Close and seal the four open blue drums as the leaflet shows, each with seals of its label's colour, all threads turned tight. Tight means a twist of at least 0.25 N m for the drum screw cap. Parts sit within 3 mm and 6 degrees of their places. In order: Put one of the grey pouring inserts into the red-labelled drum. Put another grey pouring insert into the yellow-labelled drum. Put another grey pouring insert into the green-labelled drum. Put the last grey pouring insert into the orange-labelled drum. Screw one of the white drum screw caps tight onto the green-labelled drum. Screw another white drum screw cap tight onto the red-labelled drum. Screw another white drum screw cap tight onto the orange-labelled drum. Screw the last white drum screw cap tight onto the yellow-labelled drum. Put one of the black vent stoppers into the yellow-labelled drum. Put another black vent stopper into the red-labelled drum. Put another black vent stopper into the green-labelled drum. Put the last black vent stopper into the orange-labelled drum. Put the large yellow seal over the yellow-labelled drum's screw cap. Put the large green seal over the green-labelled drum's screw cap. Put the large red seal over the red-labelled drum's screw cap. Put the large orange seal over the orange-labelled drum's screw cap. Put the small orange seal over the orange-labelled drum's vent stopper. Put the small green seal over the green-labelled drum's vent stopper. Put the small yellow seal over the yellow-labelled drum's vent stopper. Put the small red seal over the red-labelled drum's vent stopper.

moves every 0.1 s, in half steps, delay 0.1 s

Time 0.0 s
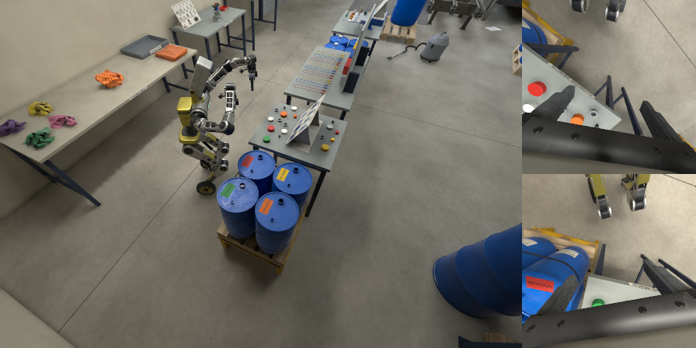C553 R451762594500600500495500600110e446740530 L485750669500600500495500600110e435727710

hold
R500496500 L500496500
R500486500e500486500 L500486500e500486500
R500472500e500470500 L500472500e500470500
R500460500e500460500 L500458500e500460500
R500450500e499454503 L500450500e501454497
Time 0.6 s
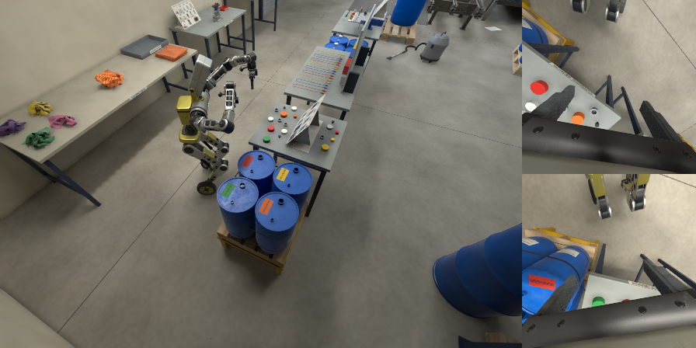C553 R451756594500600500495500600110e446734530 L485744669500600500495500600110e435722710

R500446500e499452503 L500448500e500452496
R500452500e499456503 L500454500e499456498
R500460500e500460500 L500460500e500460500
R500462500e500460500 L500460500e500460500
R500464500e500462500 L500462500e501462502
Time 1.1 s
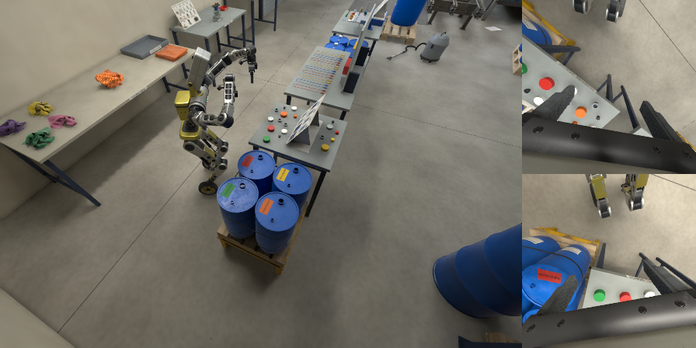C553 R451743594500600500495500600110e446722530 L485732669500600500495500600110e435710710

R500460500e500460500 L500460500e500460500
R500460500e500460500 L500462500e500460500
R500460500e500460500 L500460500e500460500
R500462500e500460500 L500462500e500460500
R500462500e500460500 L500462500e501462502
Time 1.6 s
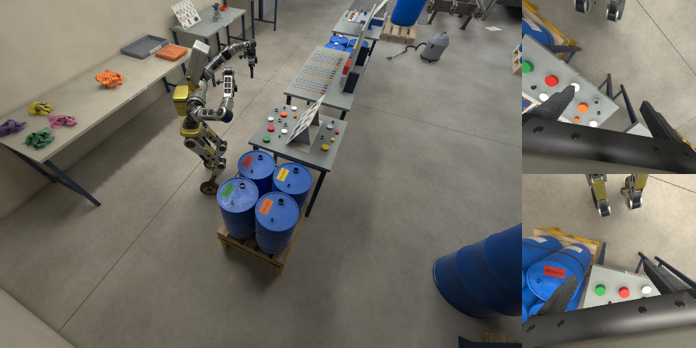C553 R451733594500600500495500600110e446712530 L485721669500600500495500600110e435699710

R500468500e501462497 L500468500e500464504
R500478500e501472497 L500478500e502470506
hold
hold
hold
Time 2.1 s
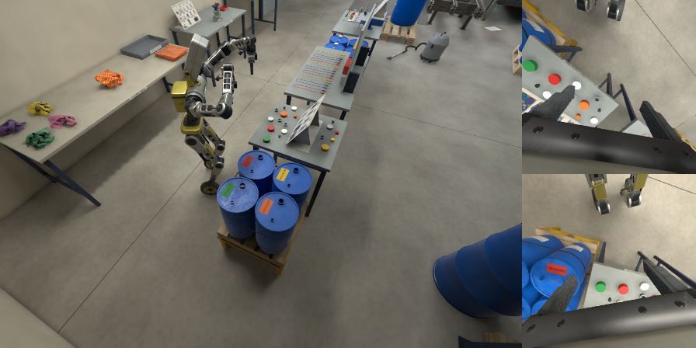C553 R451728594500600500495500600110e446706530 L485716669500600500494500600110e436693711

hold
hold
R500498500 B501500501
B506500508
B516500521
B528501535
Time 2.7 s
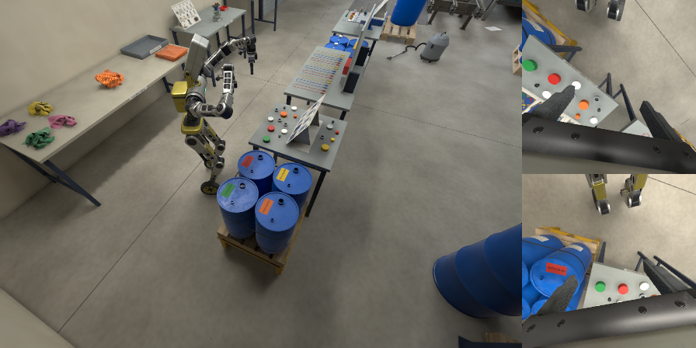C553 R453728595500600500493500600110e452706532 L485716671500600500493500600110e436693712

L505502504 B538502547
R505502504 B546502558
B552503566
L499500503 B556504572
B558504575
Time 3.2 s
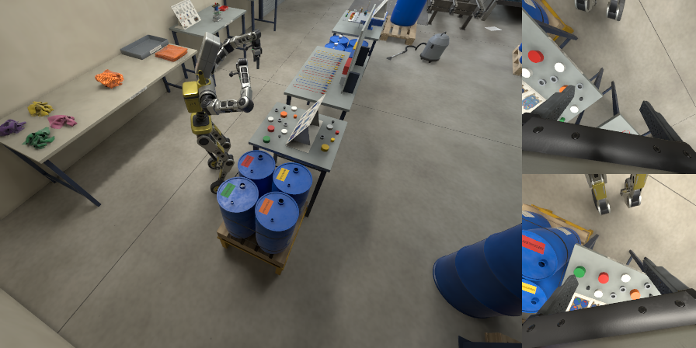C553 R476728613500600500475500597110e484706550 L495716694500600500475500597110e438693725

B559504575
B557504572
B552504567
B545503559
B537502549
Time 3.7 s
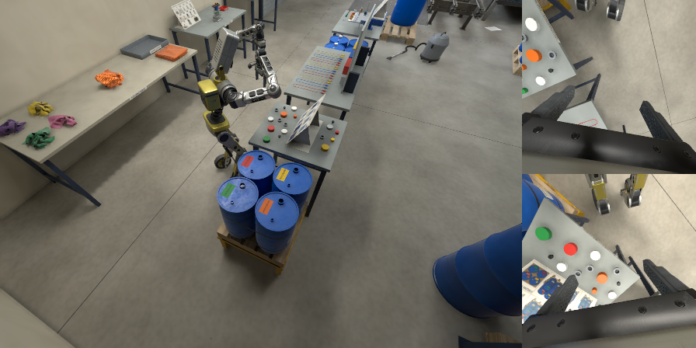C553 R505728648500600500450500587110e529706589 L501716731500600500450500587110e438693745

R498498497 L500498496 B528501536
B518500523
hold
L500498496
hold
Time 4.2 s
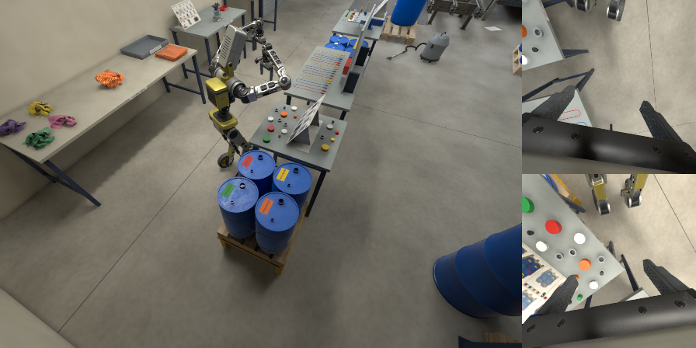C553 R514728666500600500440500580110e545706609 L500716747500600500440500580110e436693754

L500500500
hold
R500500500
hold
hold
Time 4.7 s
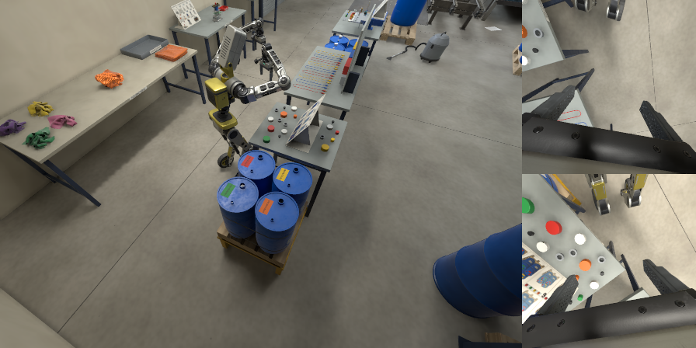C553 R513728665500600500440500580110e545706609 L500716747500600500440500580110e436693754

hold
B498500504
B491500515
B481500530
R496498500 L494498499 B471499545
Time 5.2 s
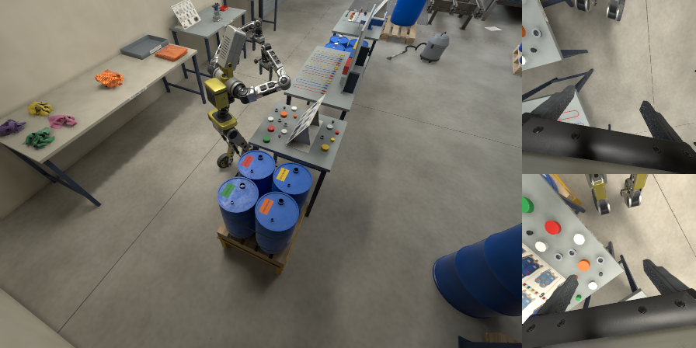C553 R510728667500600500437500578110e543706612 L493716747500600500437500578110e428693751

L493498500 B463498557
B458497566
B456497570
B456497570
R500500500 B459498566
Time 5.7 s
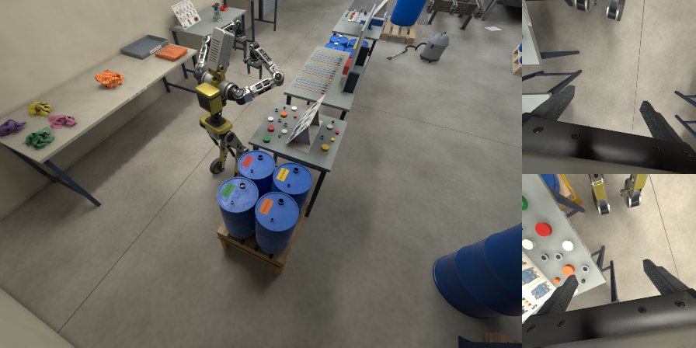C553 R488728669500600500422500562110e534706622 L454716745500600500422500562110e395693738

B464498559
B470498548
B479499535
B489500519
L504502502
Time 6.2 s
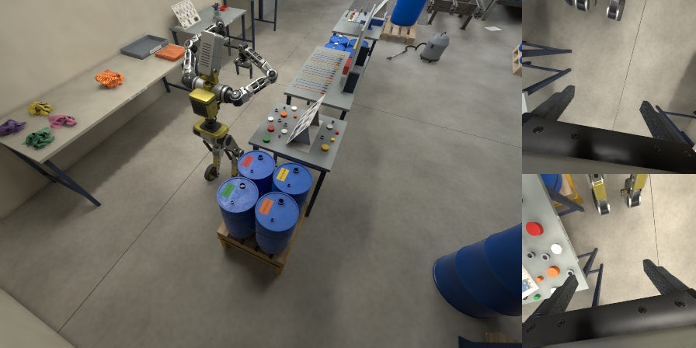C553 R469727668500600500412500547110e522706632 L422716736500600500412500547110e361693715

R504502502 L507502503
hold
hold
L497500499
hold
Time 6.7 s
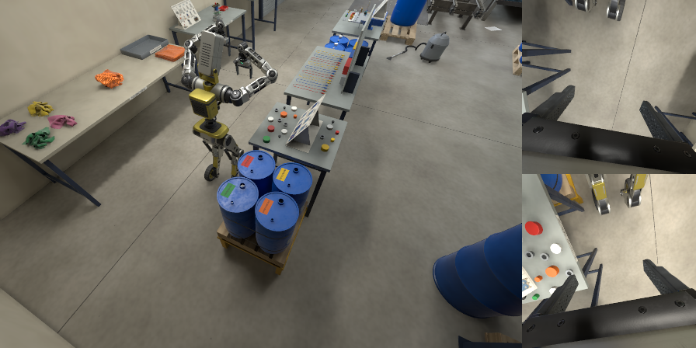C553 R470728668500600500412500547110e522706631 L423716736500600500412500547110e362693715

hold
R523522499500506500460e515502471
R547544498500510500460e528504444
R565560498500514500460e533506426
R573566498500516500483e528504422
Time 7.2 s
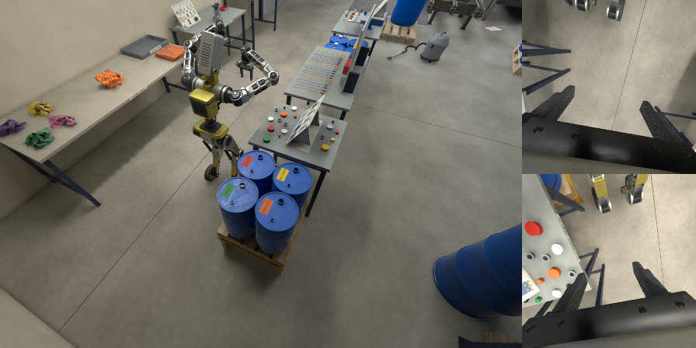C553 R479736668500600500415500553068e527707622 L423716736500600500412500547110e362693715

R574570497500516500500e525514429
R575568499500516500500e524532442
R577568498500516500500e521542451
R575570499500516500500e517544453
R574570497502516499500e512540456
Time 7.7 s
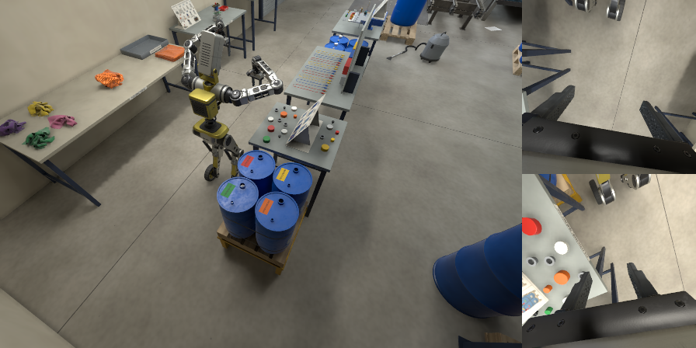C553 R499755668499600500424500565060e533715606 L423716736500600500412500547110e362693715

R574570497501516497500e509532459
R575570499499516498500
R575570499500516500500
R575568499502518499500
R574568497502518499500
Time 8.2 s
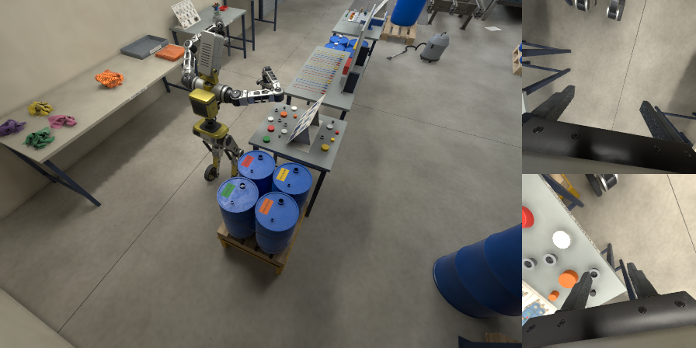C553 R519774667500600500435500576060e534723597 L423716736500600500412500547110e362693715

R574568497500516500500
R574568497500516500500
R568564499502514499500
R558554498501512497500
R535530499
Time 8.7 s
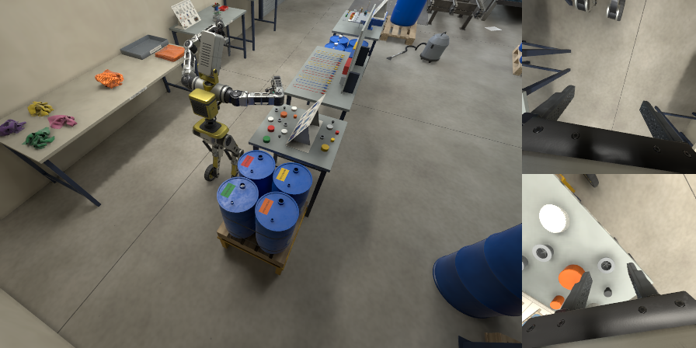C553 R538791666500600500446500584060e535729594 L423716736500600500412500547110e362693715

R510510501500502500500
hold
hold
hold
hold
R501512502
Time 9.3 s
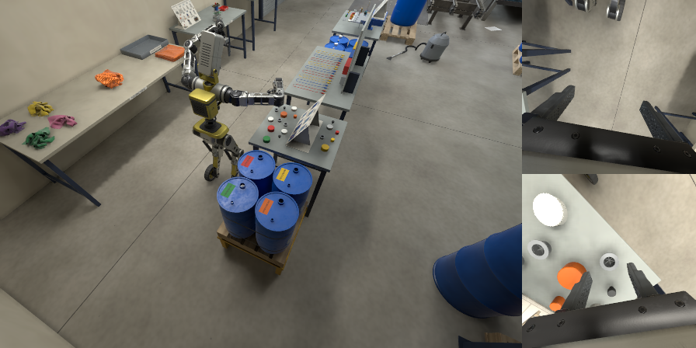C553 R539792666500600500447500585060e535729595 L423716736500600500412500547110e362693715

R502526503
R501536502
R500538500502500499500
R502538499
R502534499
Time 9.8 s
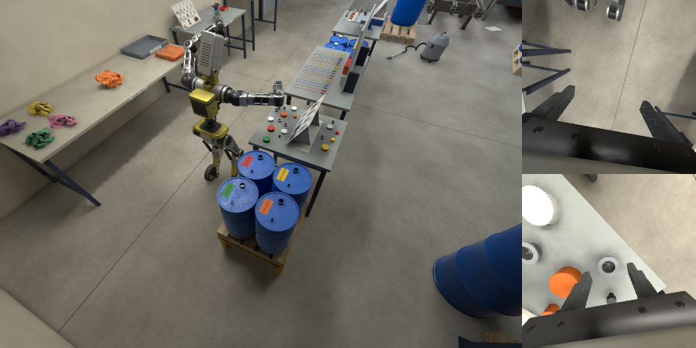C553 R540801667500600501447500585060e535732596 L423716736500600500412500547110e362693715

R500526500
R500516500
R500508500
hold
hold
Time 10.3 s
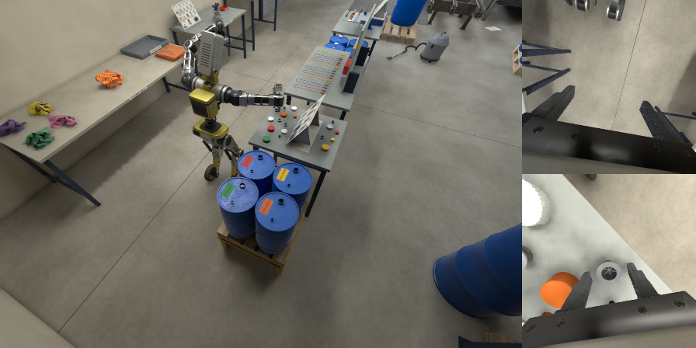C553 R540805666500600501447500585060e535733596 L423716736500600500412500547110e362693715

hold
R500498500500500500467
hold
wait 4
R500476500
R503450498500502500500
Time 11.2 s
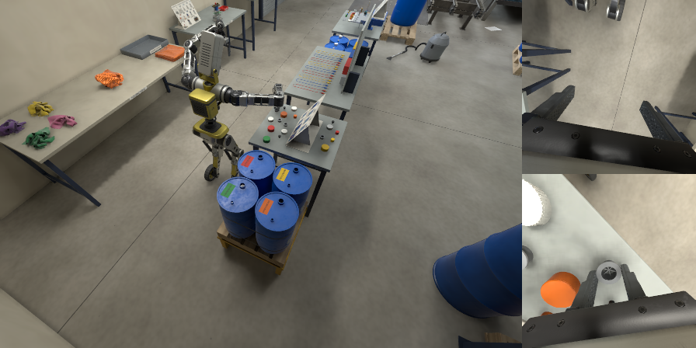C553 R540805666500600500447500585040e535732596 L423716736500600500412500547110e362693715

R515438486500508500500
R529442472500512500500
R544464455500516500500
R554488444498516501500
R552498445498516501500
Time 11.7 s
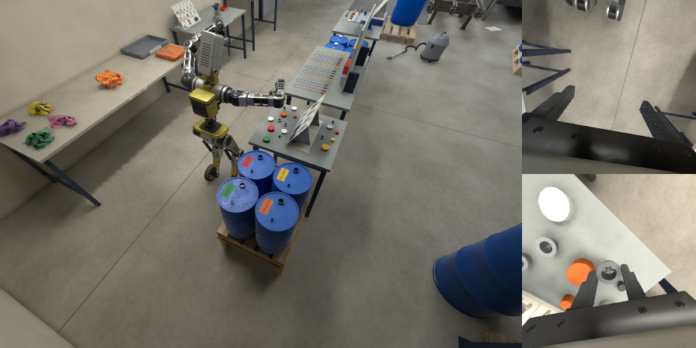C553 R547792659500600501455499589040e534730587 L423716736500600500412500547110e362693715

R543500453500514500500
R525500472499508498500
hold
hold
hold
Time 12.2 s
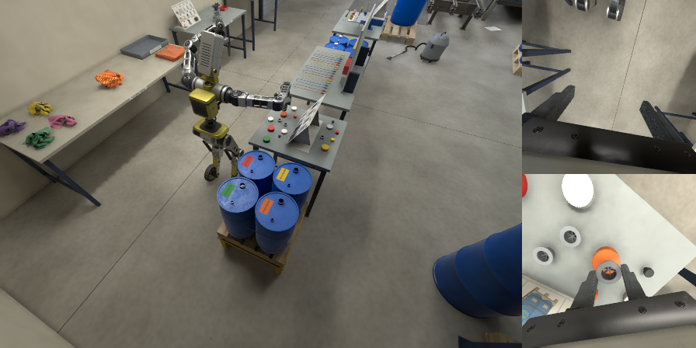C553 R554792651501600500462500593040e533730582 L423716736500600500412500547110e362693715

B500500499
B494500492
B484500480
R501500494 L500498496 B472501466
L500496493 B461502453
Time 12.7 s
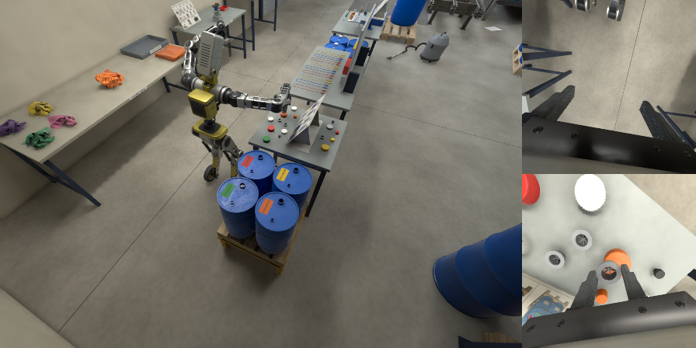C553 R553792638501600500468501595040e528730570 L427716730500600500414500552110e365693712

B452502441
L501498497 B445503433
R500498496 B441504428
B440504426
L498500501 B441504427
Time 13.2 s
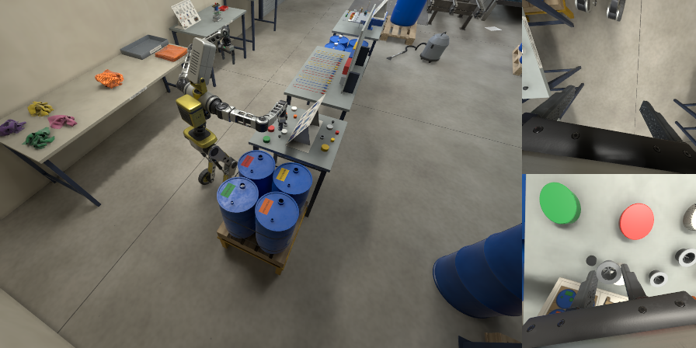C553 R538792575501600500492500600040e497730516 L438716696500600500430500571110e374693695

B444504431
B450503438
R499500503 B457502447
B467502458
R502502503 L500502504 B478501471
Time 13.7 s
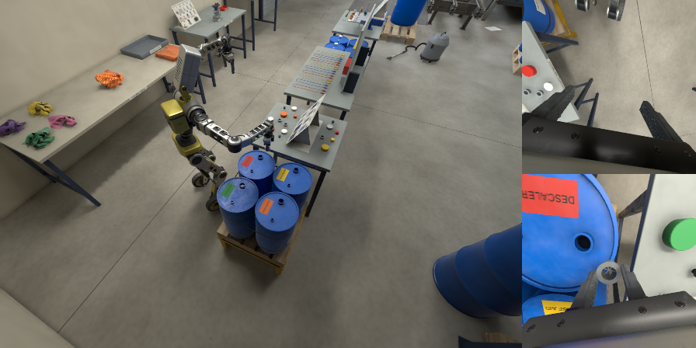C553 R512792526501600500514500599040e459730478 L441716666500600500447500585110e378693678

B489500486
R503502505 L500504504
L501502502
hold
hold
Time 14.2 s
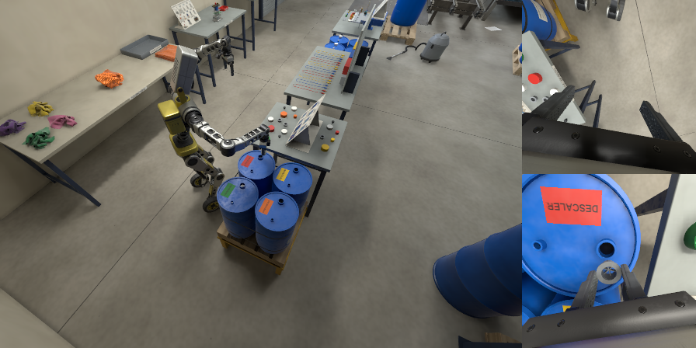C553 R509792522501600500516500599040e455730474 L441716663500600500449500586110e378693677

hold
hold
hold
R479506504
R459514507
R467522505501500502500
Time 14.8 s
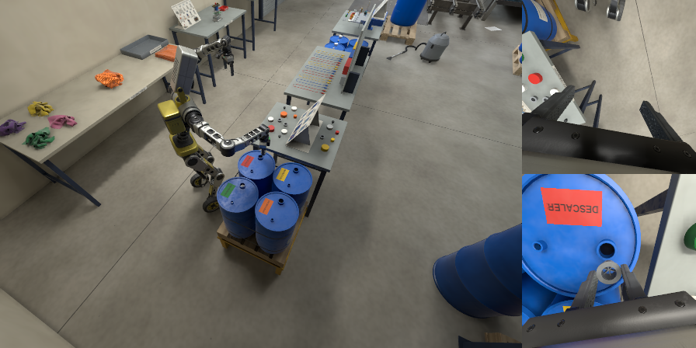C553 R506793522501600500516500599040e453730473 L441716663500600500449500586110e378693677

R485528503
R497530502
R498528501
R500526500
R500526500
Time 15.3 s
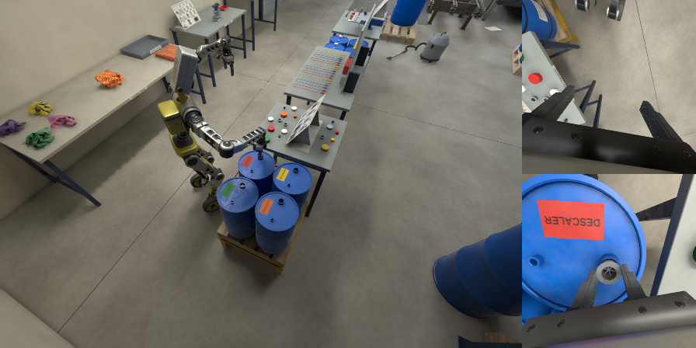C553 R503800523500600500516500599040e453732472 L441716663500600500449500586110e378693677

R499524498
R500514500
R500506500
hold
hold
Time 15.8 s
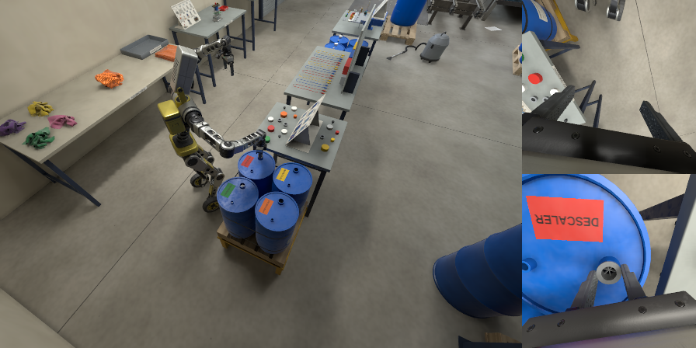C553 R503804523500600500516500599040e453732473 L441716663500600500449500586110e378693677

R500502500500500500520
hold
R500500500
hold
R500494500
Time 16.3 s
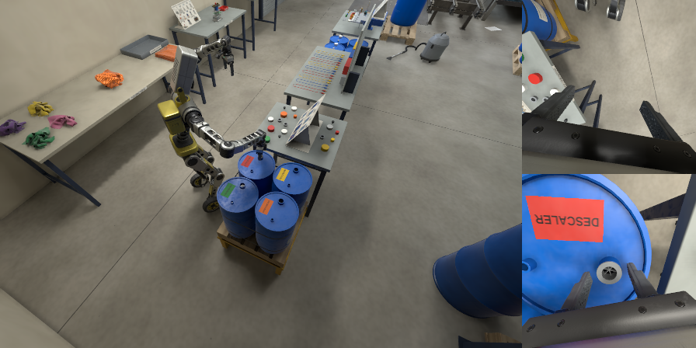C553 R503804523500600500516500599060e453732473 L441716663500600500449500586110e378693677

R499468503
R499444510
R498444537
R496458567
R496478590
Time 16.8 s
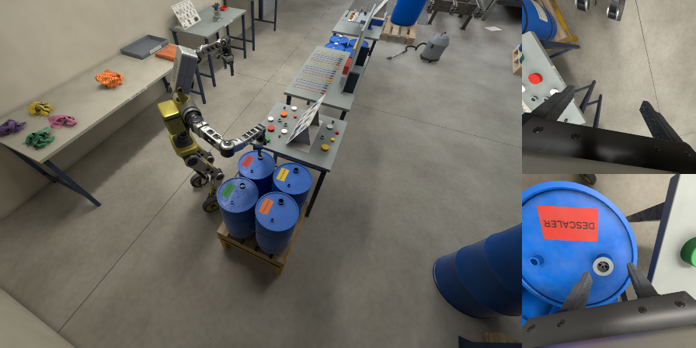C553 R502793530500600500516500599060e456731476 L441716663500600500449500586110e378693677

R495492596
R494500590e542496558
R495502577e534496552
R499500546e520494530
Re507498510
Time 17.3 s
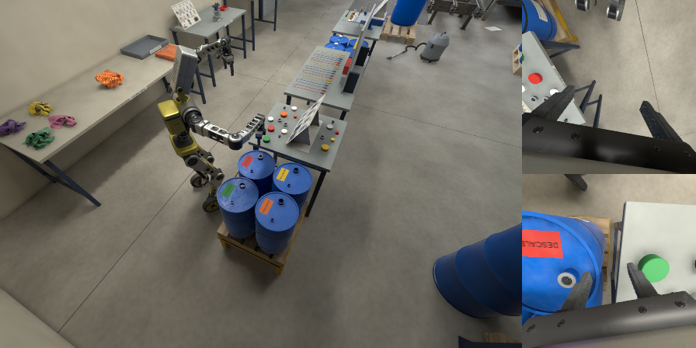C553 R501792551500600500516500599060e466730489 L441716663500600500449500586110e378693677

R500500500
hold
B501500501
B507500505
B519500513
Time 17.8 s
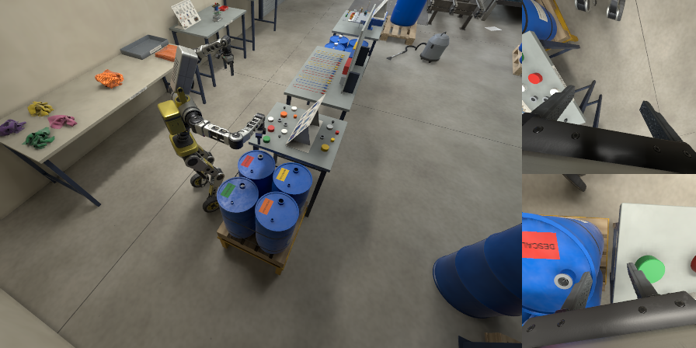C553 R502792552500600500516500599060e466730489 L441716663500600500449500586110e378694677

B533501523
R503502505 B545501532
B554502539
L499502503 B559502543
B562503545
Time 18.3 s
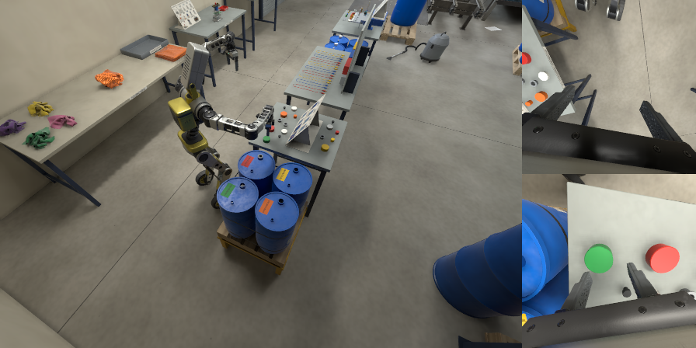C553 R523792584500600500504500600060e496730517 L449716687500600500438500579110e385694692

B562503544
B558502542
B551502537
B541501531
B530501522
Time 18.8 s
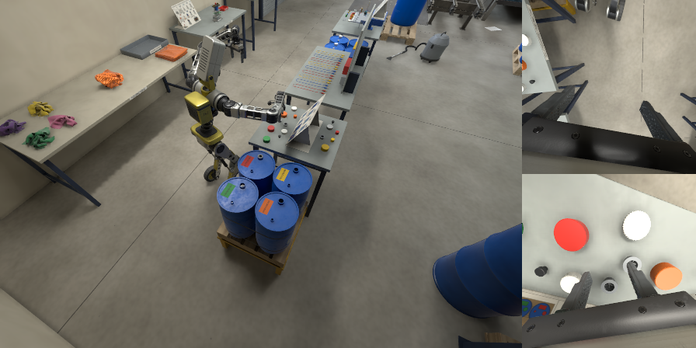C553 R543792625500600500489500599060e526730555 L455716716500600500428500569110e390694711

B517500512
R500498496 L500496496
hold
hold
hold
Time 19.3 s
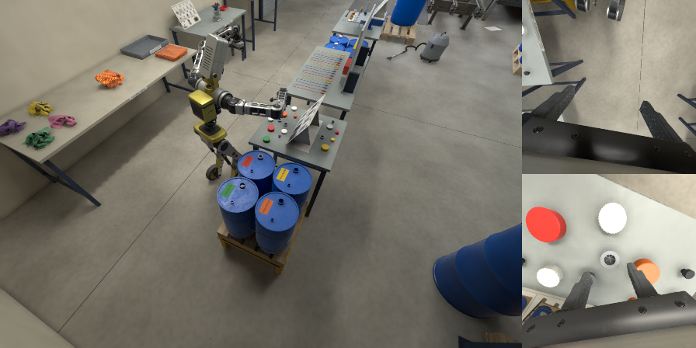C553 R545792630500600500487500599060e530730560 L455716719500600500426500567110e391693714

hold
hold
hold
R498514501
R495528503
R497538502
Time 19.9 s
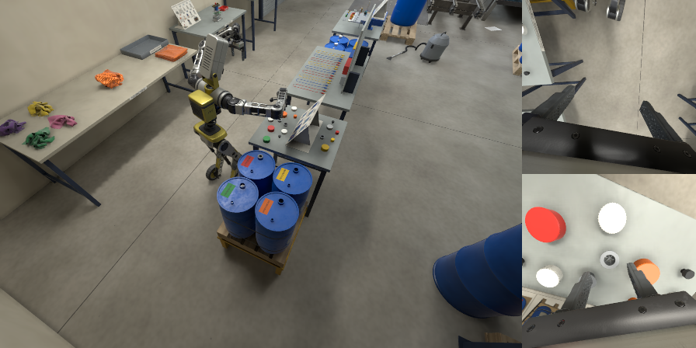C553 R545794630500600500487500599060e530731560 L455716719500600500426500567110e391694714

R499540503
R500540500
R500534500
R500526500
R500516500
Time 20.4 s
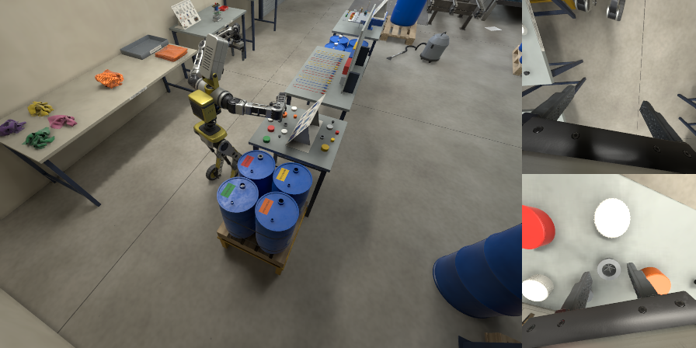C553 R545803630500600500487500599060e530734561 L455716719500600500426500567110e391694714

R500508500
hold
hold
R500500500500500500467
hold
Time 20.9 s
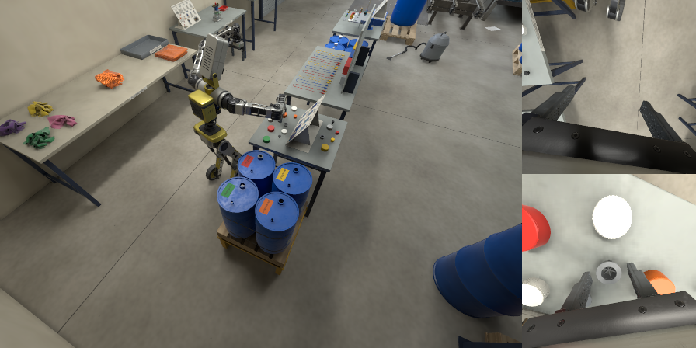C553 R545805631500600500487500599051e530734562 L455716719500600500426500567110e391694714

hold
hold
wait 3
Re499512498
Re497526495
R500500500e496528493
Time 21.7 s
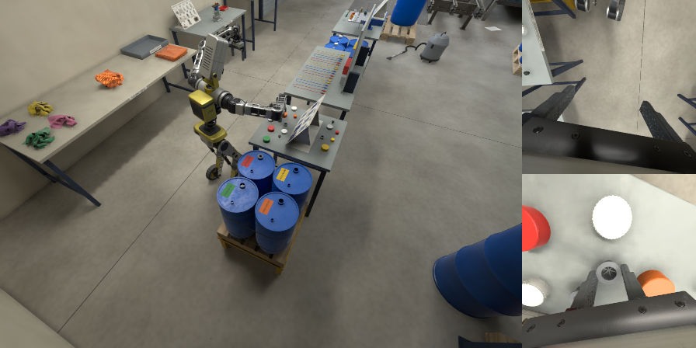C553 R545805631500600500487500599040e530737561 L455716719500600500426500567110e391694714

Re496528498
Re495528496
hold
hold
hold
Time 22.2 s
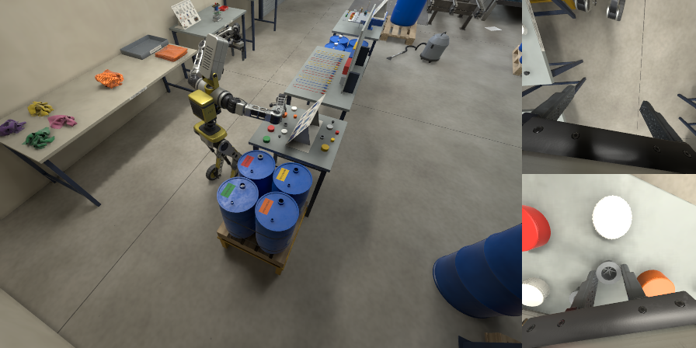C553 R545805631500600500487500599040e529742561 L455716719500600500426500567110e391693714

R500466500
R500434493500504500500
R498432461500516500500
R497452426500526500500
R496476402500530500500
